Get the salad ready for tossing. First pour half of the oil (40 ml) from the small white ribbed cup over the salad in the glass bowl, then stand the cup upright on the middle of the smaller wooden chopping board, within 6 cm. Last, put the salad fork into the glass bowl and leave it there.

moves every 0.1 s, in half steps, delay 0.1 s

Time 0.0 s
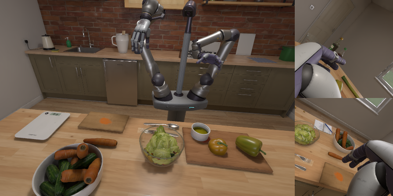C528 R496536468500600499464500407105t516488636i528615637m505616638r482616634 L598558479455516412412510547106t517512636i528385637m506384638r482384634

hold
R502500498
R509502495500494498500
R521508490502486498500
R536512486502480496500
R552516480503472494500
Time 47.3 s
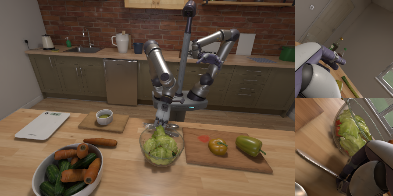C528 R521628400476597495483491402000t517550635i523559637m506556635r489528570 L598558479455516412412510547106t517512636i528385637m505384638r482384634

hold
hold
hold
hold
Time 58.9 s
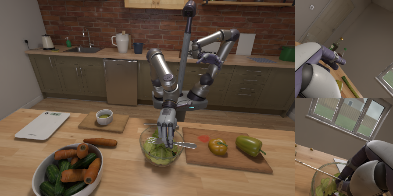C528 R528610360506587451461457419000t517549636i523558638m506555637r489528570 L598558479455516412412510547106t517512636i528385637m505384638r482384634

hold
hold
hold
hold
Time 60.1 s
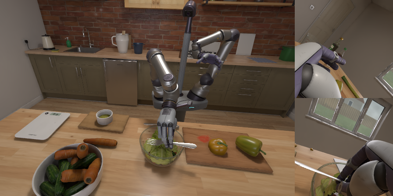C528 R528610360506587451461457419000t516545637i523560638m506558638r489529580 L598558479455516412412510547106t517512636i528385637m506384638r482384634

Rt500484500i501513499m500516500r500501505
hold
Rr500500502
Rr500500501
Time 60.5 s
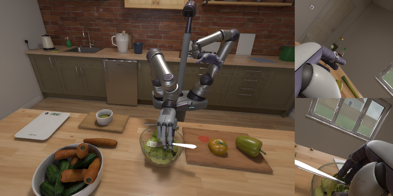C528 R528610360506587451461457419033t516527637i525577638m505577638r489531587 L598558479455516412412510547106t517512636i528385637m506384638r482384634

Rt500498500
hold
hold
hold
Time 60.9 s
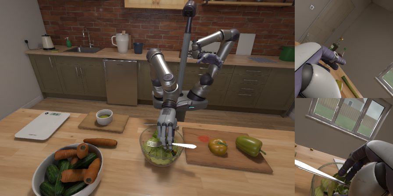C528 R528610360506587451461457419035t516526637i525578638m505578638r489530588 L598558479455516412412510547106t517512636i528385637m506384638r482384634

Rt501498500
hold
hold
hold
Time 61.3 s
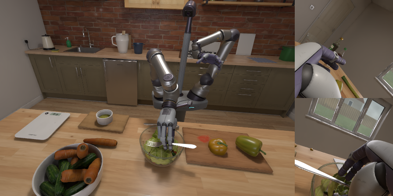C528 R528610360506587451461457419036t517524637i525578638m505578638r489530588 L598558479455516412412510547106t517512636i528385637m505384638r482384634

hold
R500492504t500500501
R499482508
R498466514
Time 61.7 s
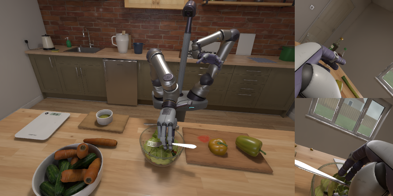C528 R528609360506587451461457419037t517524637i525578638m505578638r489530588 L598558479455516412412510547106t517512636i528385637m505384638r482384634

R498456518t500501500
R497442528
R494428540
R492426553
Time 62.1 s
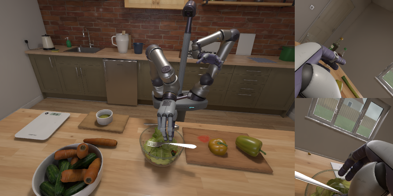C528 R527600365506587451461457419036t517525637i525578638m505578638r489530588 L598558478455516412412510547106t517512636i528385637m505384638r482384634

R493434566
R492442578
R491452584
R491460580
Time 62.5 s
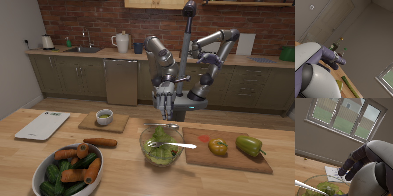C528 R526585379506587451461457419036t517525637i525578638m505578638r489530588 L598558478455516412412510547106t517512636i528385637m505384638r482384634

R494464574
R496474554
R496482538
R498492520
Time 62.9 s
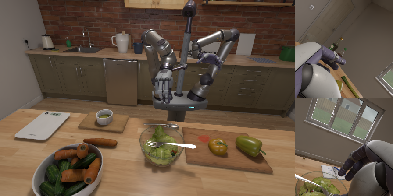C528 R525577395506587451461457419036t517525637i525578638m506578638r489530588 L598558479455516412412510547106t517512636i528385637m505384638r482384634

R499496508
hold
hold
hold
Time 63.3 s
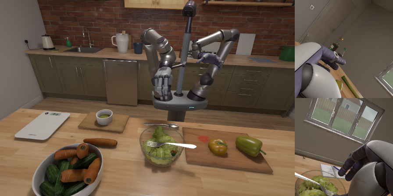C528 R524576397506587451461457419036t517525637i525578638m505578638r489530588 L598558479455516412412510547106t517512636i528385637m505384638r482384634

hold
hold
hold
hold
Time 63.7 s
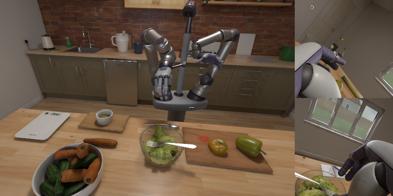C528 R524576397506587451461457419036t517525637i525578638m505578638r489530588 L598558479455516412412510547106t517512636i528385637m505384638r482384634

hold
hold
hold
hold
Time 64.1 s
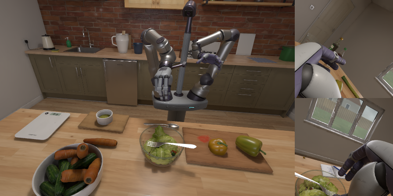C528 R524576397506587451461457419036t517525637i525578638m505578638r489530588 L598558479455516412412510547106t517512636i528385637m505384638r482384634

hold
hold
hold
hold
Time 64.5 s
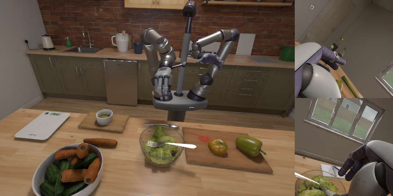C528 R524576397506587451461457419036t517525637i525578638m506578638r489530588 L598558479455516412412510547106t517512636i528385637m506384638r482384634

hold
hold
hold
hold
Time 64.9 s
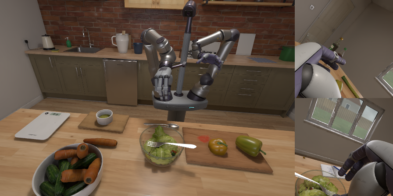C528 R524576397506587451461457419036t517525637i525578638m506578638r489530588 L598558479455516412412510547106t517512636i528385637m506384638r482384634

hold
hold
hold
hold
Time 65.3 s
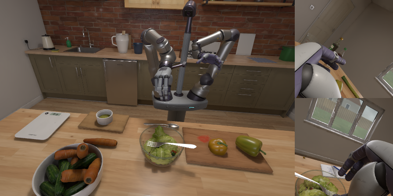C528 R524576397506587451461457419036t517525637i525578638m506578638r489530588 L598558479455516412412510547106t517512636i528385637m505384638r482384634

hold
hold
hold
hold
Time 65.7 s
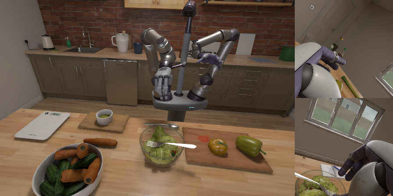C528 R524576397506587451461457419036t517525637i525578638m505578638r489530588 L598558479455516412412510547106t517512636i528385637m506384638r482384634

hold
hold
hold
hold
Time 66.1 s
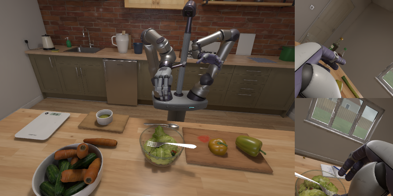C528 R524576397506587451461457419036t517525637i525578638m506578638r489530588 L598558479455516412412510547106t517512636i528385637m505384638r482384634

hold
hold
hold
hold
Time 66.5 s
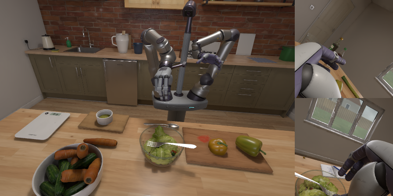C528 R524576397506587451461457419036t517525637i525578638m506578638r489530588 L598558479455516412412510547106t517512636i528385637m506384638r482384634

hold
hold
hold
hold
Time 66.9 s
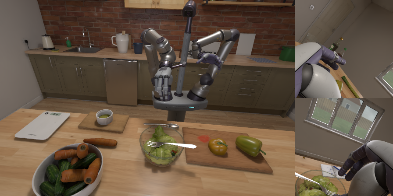C528 R524576397506587451461457419036t517525637i525578638m505578638r489530588 L598558479455516412412510547106t517512636i528385637m505384638r482384634

hold
hold
hold
hold
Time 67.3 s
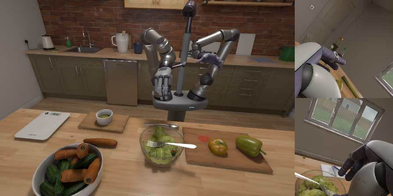C528 R524576397506587451461457419036t517525637i525578638m506578638r489530588 L598558479455516412412510547106t517512636i528385637m505384638r482384634

hold
hold
hold
hold
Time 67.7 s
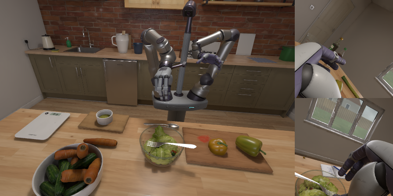C528 R524576397506587451461457419036t517525637i525578638m506578638r489530588 L598558479455516412412510547106t517512636i528385637m505384638r482384634

hold
hold
hold
hold
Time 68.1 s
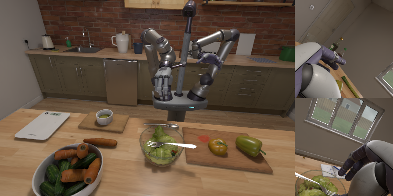C528 R524576397506587451461457419036t517525637i525578638m505578638r489530588 L598558479455516412412510547106t517512636i528385637m505384638r482384634

hold
hold
hold
hold
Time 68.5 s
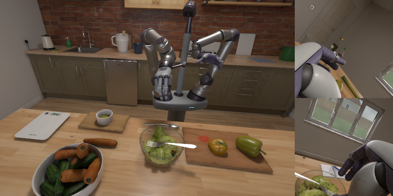C528 R524576397506587451461457419036t517525637i525578638m505578638r489530588 L598558479455516412412510547106t517512636i528385637m506384638r482384634

hold
hold
hold
hold
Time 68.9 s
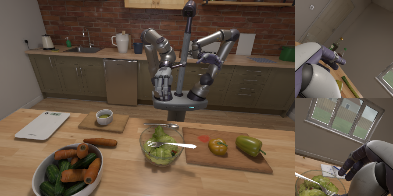C528 R524576397506587451461457419036t517525637i525578638m505578638r489530588 L598558479455516412412510547106t517512636i528385637m506384638r482384634

hold
hold
hold
hold
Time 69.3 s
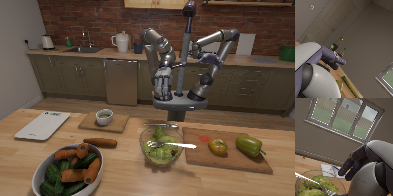C528 R524576397506587451461457419036t517525637i525578638m506578638r489530588 L598558479455516412412510547106t517512636i528385637m506384638r482384634

hold
hold
hold
hold
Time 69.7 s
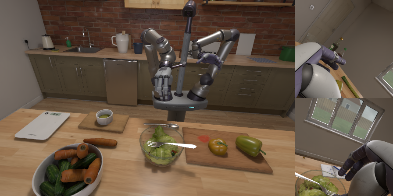C528 R524576397506587451461457419036t517525637i525578638m506578638r489530588 L598558479455516412412510547106t517512636i528385637m505384638r482384634

hold
hold
hold
hold
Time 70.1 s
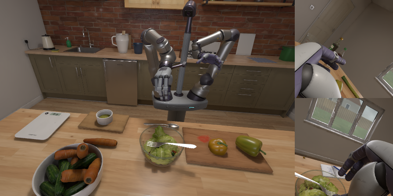C528 R524576397506587451461457419036t517525637i525578638m506578638r489530588 L598558479455516412412510547106t517512636i528385637m506384638r482384634

hold
hold
hold
hold
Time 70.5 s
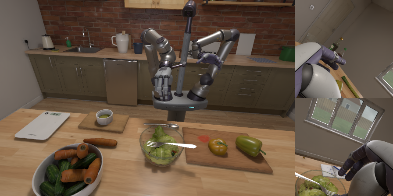C528 R524576397506587451461457419036t517525637i525578638m505578638r489530588 L598558479455516412412510547106t517512636i528385637m506384638r482384634

hold
hold
hold
hold
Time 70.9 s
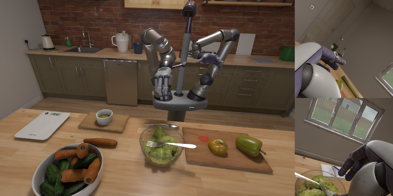C528 R524576397506587451461457419036t517525637i525578638m505578638r489530588 L598558479455516412412510547106t517512636i528385637m506384638r482384634

hold
hold
hold
hold
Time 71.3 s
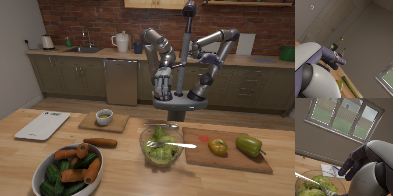C528 R524576397506587451461457419036t517525637i525578638m506578638r489530588 L598558479455516412412510547106t517512636i528385637m505384638r482384634

done
